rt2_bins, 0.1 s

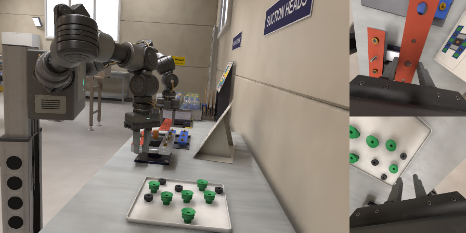R 389 -450 167, 0 0 -100, -84 -55 0, 27. L 541 42 158, 0 1 -100, 97 -25 0, 47. Base. Camera 328 -1397 450, 17 97 -18, 98 -16 7

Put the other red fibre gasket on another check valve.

0 128 128 128 128 128 128 192 128 112 127 128 128 128 168 128 128 128
